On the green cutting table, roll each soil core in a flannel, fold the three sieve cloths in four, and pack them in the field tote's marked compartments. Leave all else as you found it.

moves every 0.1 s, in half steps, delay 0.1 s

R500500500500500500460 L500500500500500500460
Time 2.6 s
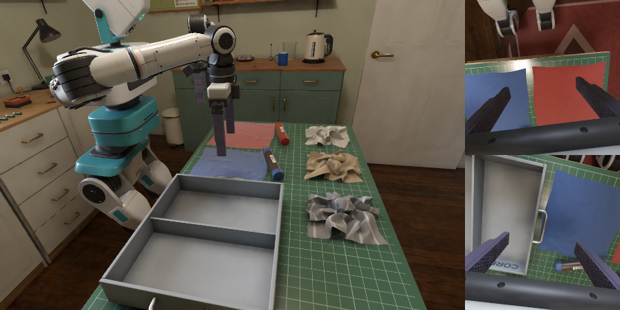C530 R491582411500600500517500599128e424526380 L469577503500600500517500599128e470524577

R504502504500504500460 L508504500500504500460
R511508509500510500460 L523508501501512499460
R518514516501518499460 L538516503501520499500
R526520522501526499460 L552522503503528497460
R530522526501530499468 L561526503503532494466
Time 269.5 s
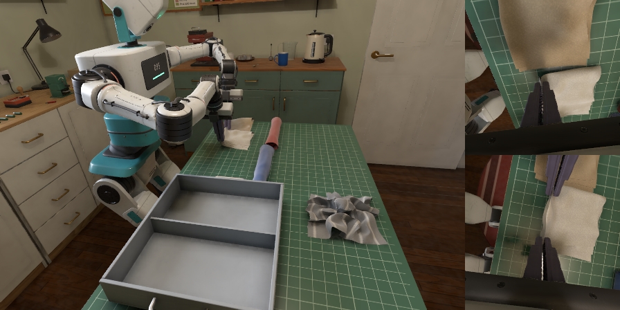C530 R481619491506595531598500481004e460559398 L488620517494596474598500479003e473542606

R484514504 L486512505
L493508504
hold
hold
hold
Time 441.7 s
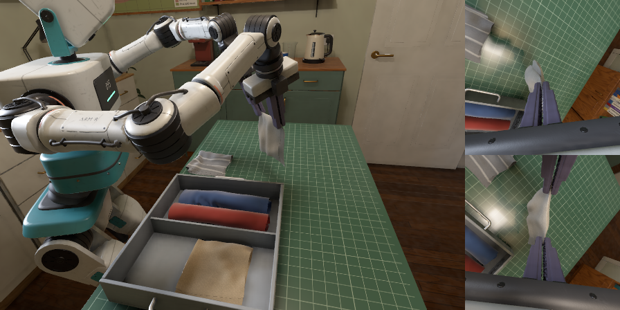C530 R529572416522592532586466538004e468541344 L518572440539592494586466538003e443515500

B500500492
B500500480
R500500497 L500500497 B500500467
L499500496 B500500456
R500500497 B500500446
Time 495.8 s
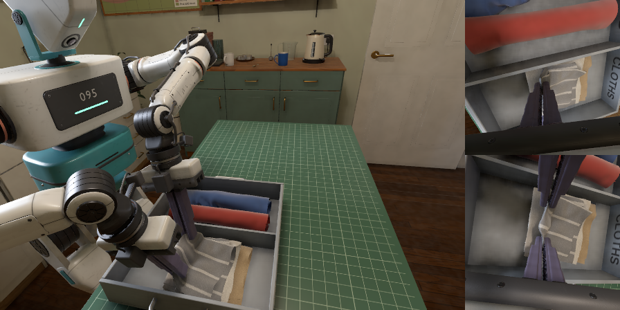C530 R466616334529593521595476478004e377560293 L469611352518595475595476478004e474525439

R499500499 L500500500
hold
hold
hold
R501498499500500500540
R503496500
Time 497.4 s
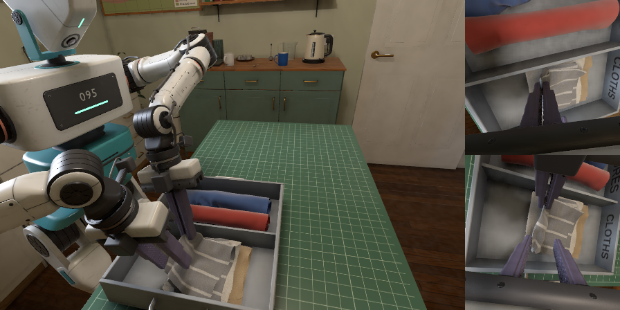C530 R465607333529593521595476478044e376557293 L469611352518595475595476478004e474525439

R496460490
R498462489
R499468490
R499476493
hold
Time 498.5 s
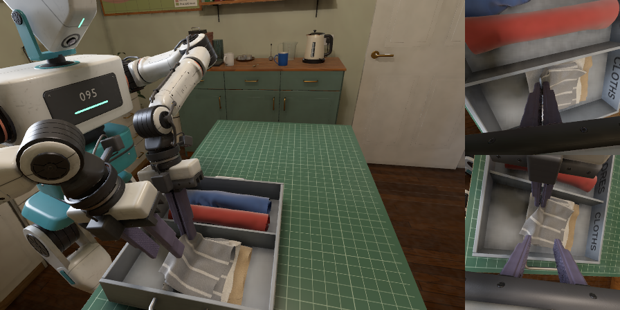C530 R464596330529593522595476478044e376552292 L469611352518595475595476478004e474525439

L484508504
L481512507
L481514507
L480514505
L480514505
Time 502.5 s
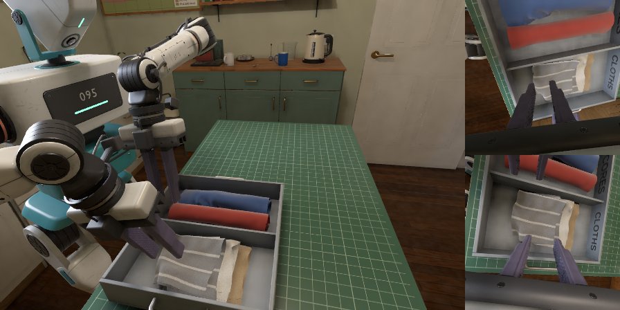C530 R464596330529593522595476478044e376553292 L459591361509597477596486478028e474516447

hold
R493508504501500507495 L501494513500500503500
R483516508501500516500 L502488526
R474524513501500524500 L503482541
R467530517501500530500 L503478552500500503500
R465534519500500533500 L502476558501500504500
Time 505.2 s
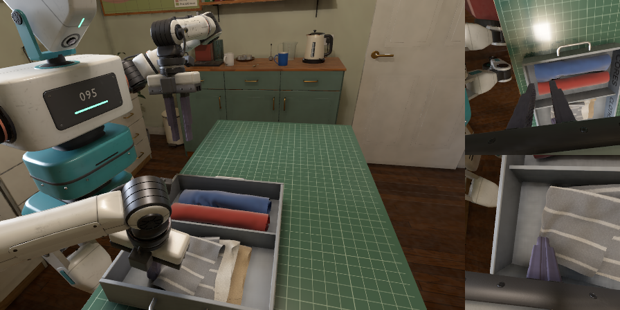C530 R450622337478594525594527478000e393560300 L461577409503598482597493477028e477513494

R490502498
R490502498
R489502500
R489502500
R492502500
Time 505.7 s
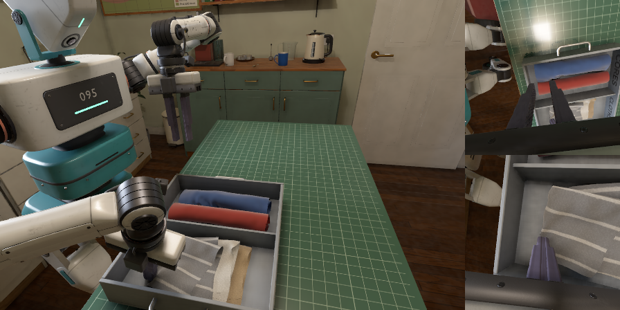C530 R448622337478594525594527479000e391560299 L461577409503598482597493477028e477513494

R492500500
R494496500
R497490500
R500478500
R501466501e503478497
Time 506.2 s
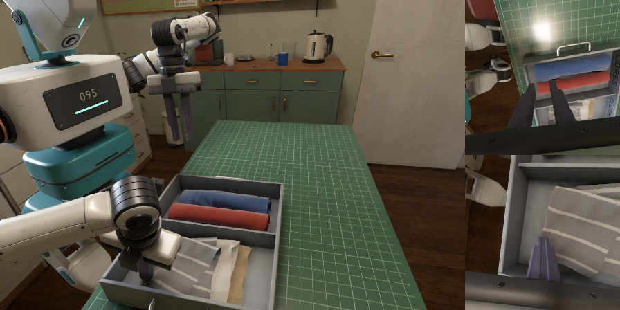C530 R446621337478594525594527479000e389560298 L461577409503598482597493477028e477513494

R504456502
R507456502
R507472502
hold
R500500500
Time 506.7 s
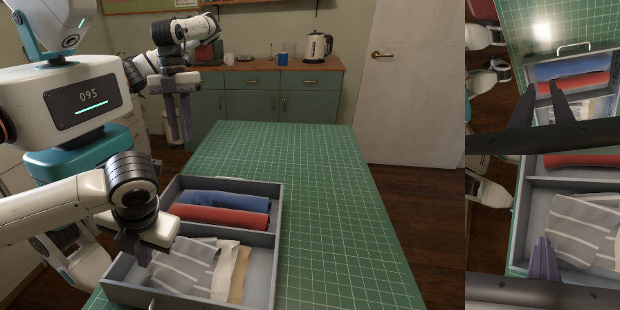C530 R447611337478594525594527479000e391555298 L461577409503598482597493477028e477514494

hold
R503500500
R516496496
R533492494497502497500
R553490489496502496500
R564494486497502494500
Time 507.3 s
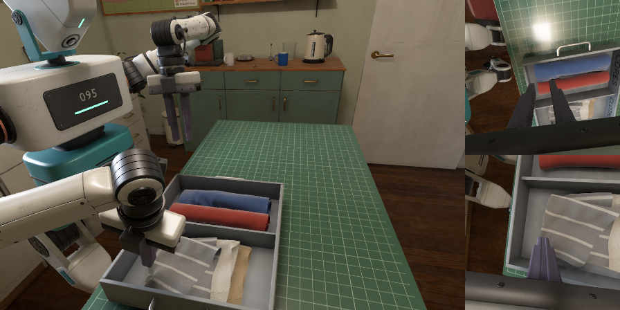C530 R451610337479595524594527478000e394554299 L461577409503598482597493477028e477514494

R563512485497504494500
R554530485496506493500
R540538490
R526538492499502496500
R513532496
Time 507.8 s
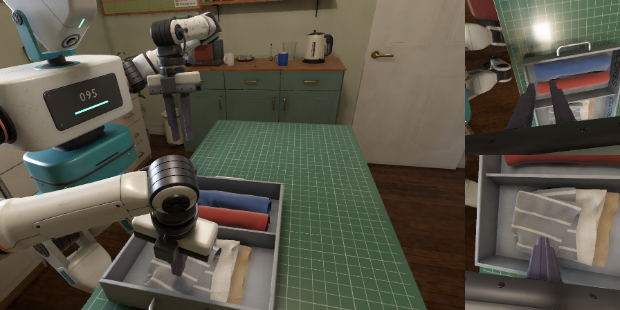C530 R465613333483596523594522474000e403555306 L461577409503598482597493477028e477513494

R504524499
R503518500
R503510500
R503504500
R506504503500496500500
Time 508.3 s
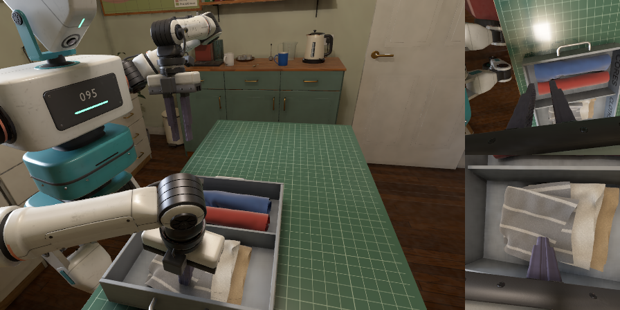C530 R468620333485596523594521474000e404557307 L461577409503598482597493477028e477514494

R510504505500494500500
R511502506500494500500
R511502506500494500500
R511502506500492500500
R510502505500494500500
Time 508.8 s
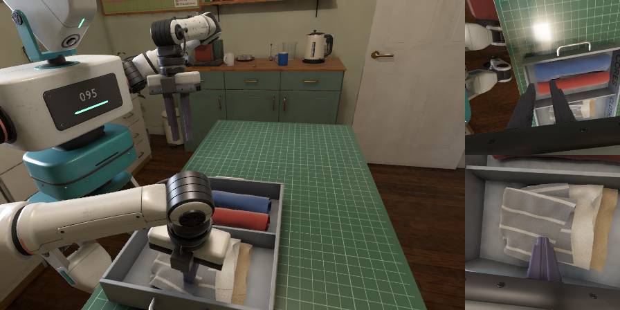C530 R471620334484596522595521478000e407557309 L461577409503598482597493477028e477514494

R508502503500496500500
hold
hold
hold
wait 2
R497502500
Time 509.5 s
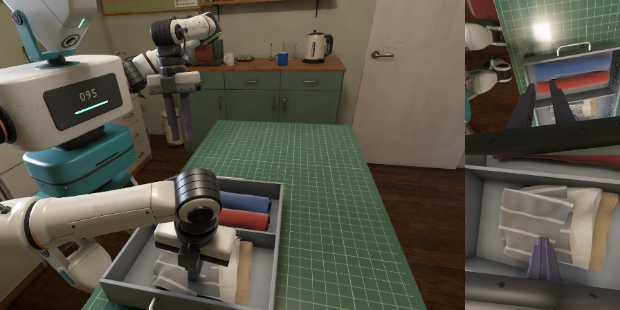C530 R472620334483596521596521481000e409557311 L461577409503598482597493477028e477514494

R494502497500502500500
R490502495500506500500
R487502495500508500500
R487502495500506500500
R487502495500506500500
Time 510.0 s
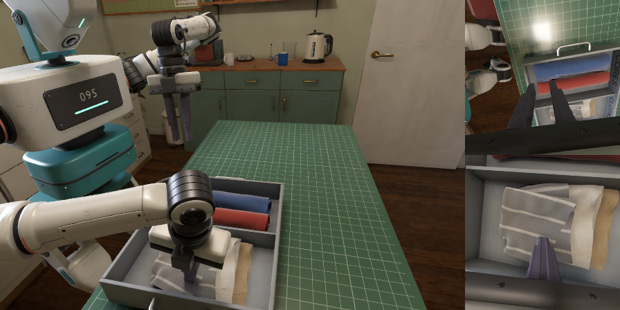C530 R470620334484596521595521477000e407557309 L461577409503598482597493477028e477514494

R490502495501506501500
R493502496501506501500
hold
R497500500
R499494499
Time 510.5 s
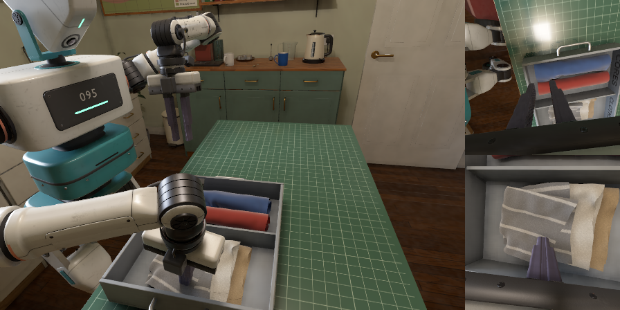C530 R468620333485596523594521473000e404557307 L461577409503598482597493477028e477514494

R499486499500498500500
R503486500499492499500
R504490502499486496500
R507492502497478494500
R508490500496472493500
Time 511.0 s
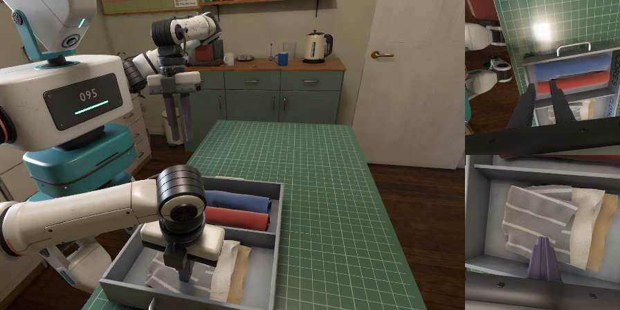C530 R469617333485597521596519480000e404556307 L461577409503598482597493477028e477514494

R508488503496468493500
R508488503496468493500
R510488502496468493500
R510488502497468491500
R508490503499474493500
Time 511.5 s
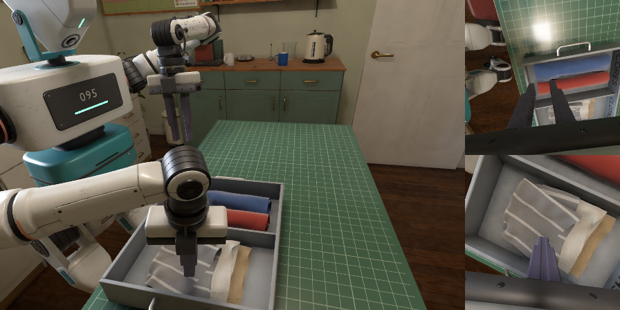C530 R471615333487598513599512507000e407554308 L461577409503598482597493477028e477514494

R507494502499484496500
R504498502499492499500
hold
hold
R503502494496492496540
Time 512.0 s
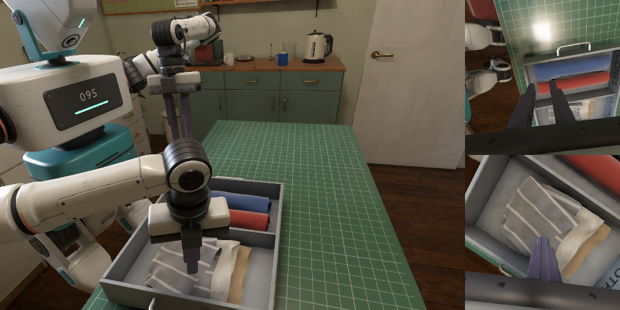C530 R472613334489599510597509521000e407553309 L461577409503598482597493477028e477514494

R507506490492484494540
R509506489489482494540
R509508489489482494540
R504512493494488497540
R501516499499496499529
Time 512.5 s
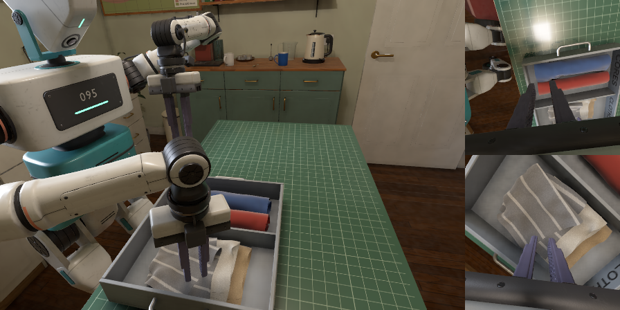C530 R474615331493600501594506534032e407552309 L461577409503598482597493477028e477514494

R500520500
R500520500
R500518500
R500514500
R500510500
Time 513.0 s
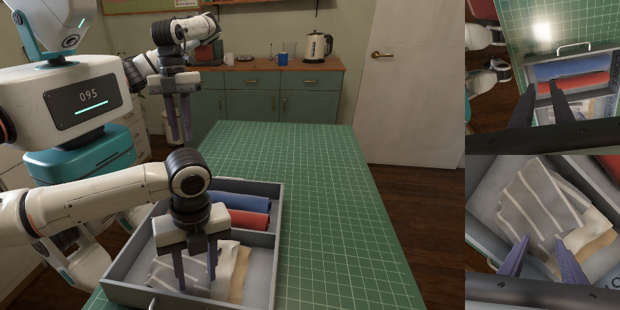C530 R474620331493600501594506535050e407554309 L461577409503598482597493477028e477514494

R500508500
hold
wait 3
R500500500500500500497
hold
R503502500
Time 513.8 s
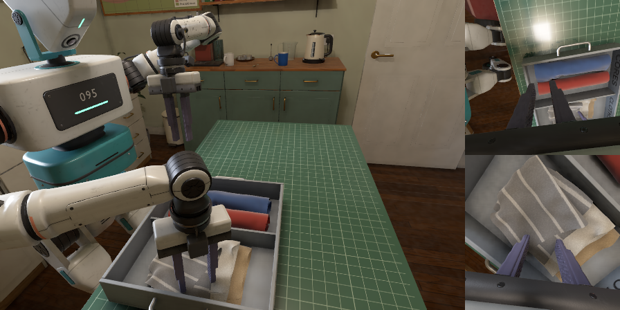C530 R474621331493600501594506534050e407555309 L461577409503598482597493477028e477514494

R504502502501500501508
R504500502500500503497
hold
R501502501
R501502501
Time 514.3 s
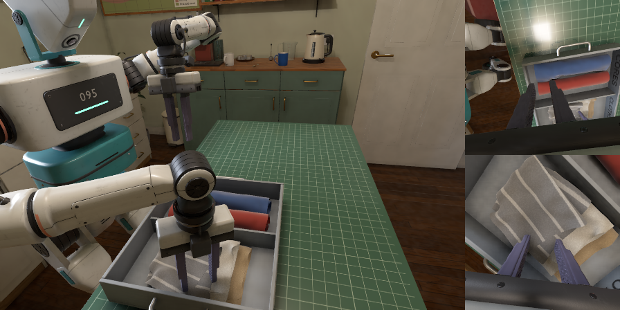C530 R475621331492600501594507534048e408555310 L461577409503598482597493477028e477514494

hold
R501500499500500500497
hold
R500500500500500500497
hold
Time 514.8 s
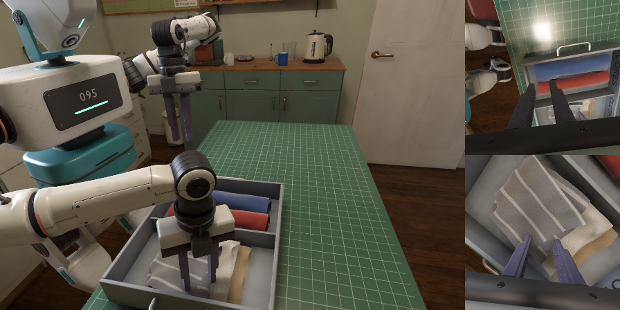C530 R476621331492600501594507534038e409555310 L461577409503598482597493477028e477514494

hold
R501502501500500500497
hold
R504500502500500503497
R504500502
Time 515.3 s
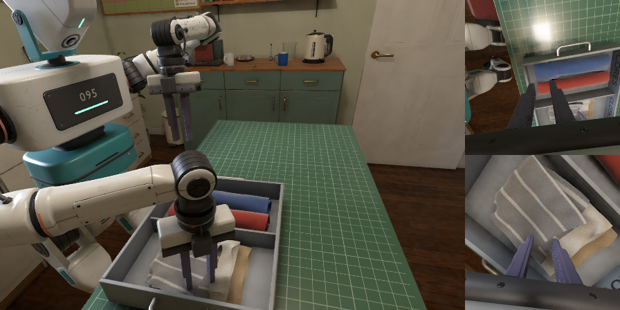C530 R476621332492600501594507534032e409555310 L461577409503598482597493477028e477514494

R504500502499500501497
R503500500499500501500
R503500500
hold
R501500501
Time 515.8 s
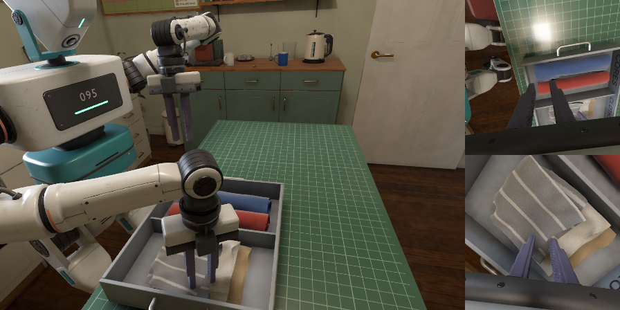C530 R477621332490600500593509534029e411555312 L461577409503598482597493477028e477514494

hold
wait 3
R500500500503500492500
R500498500505500485500
R499496499508500482500
R500496500509500480500
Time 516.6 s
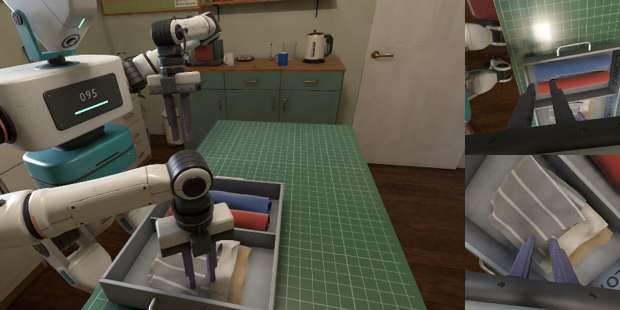C530 R477621332498600503594501535029e407555309 L461577409503598482597493477028e477514494

R500496500508500479500
R500498500506500483500
R503498500503500492500
R504500502501498499500
R506500503500496500500
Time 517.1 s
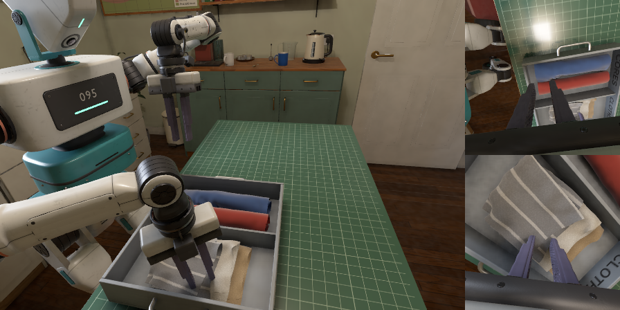C530 R477620332512599508593486534029e398557302 L461577409503598482597493477028e477514494

R506500503500496500500
R506500503500496500500
R506500503500496500500
hold
hold
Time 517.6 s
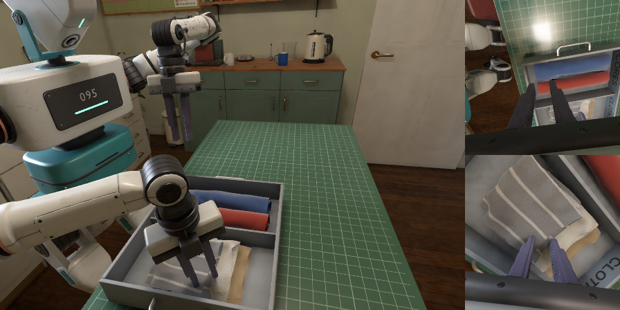C530 R478620333511599508592486538029e400557303 L461577409503598482597493477028e477514494

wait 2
R503500500
R506500500
R507500499
R507500499
R508500500
R508500500
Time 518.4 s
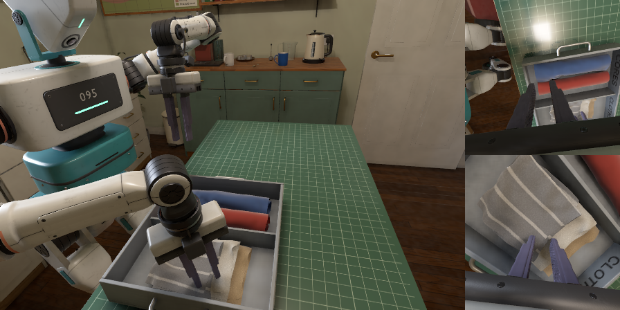C530 R480620333511599508592486538029e401557304 L461577409503598482597493477028e477514494

R506500500
R504500499
hold
hold
hold
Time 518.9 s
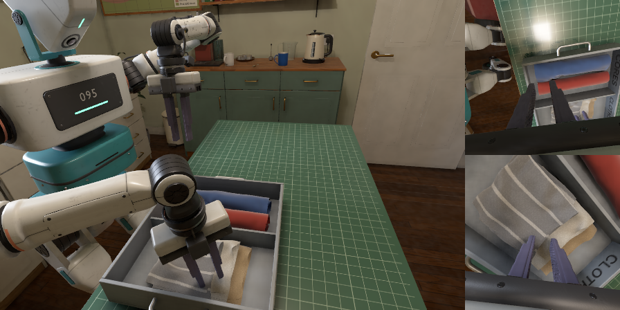C530 R481620333511599508592486538029e402557305 L461577409503598482597493477028e477514494

R500496500
R500492500
R500484500
R500476500
R500462500
R500448500
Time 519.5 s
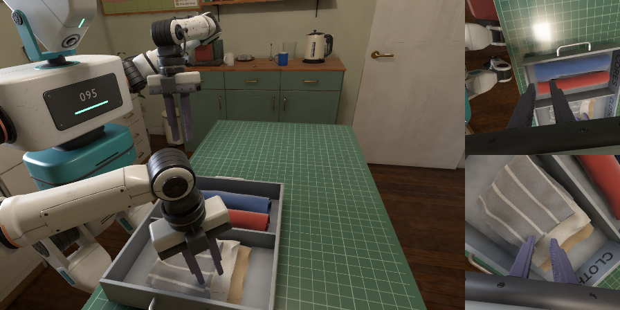C530 R481616333511599508592486538029e402555305 L461577409503598482597493477028e477514494

R496442501
R491442503
R484444504501512504500
R476444506500524508500
R467444509497528511500
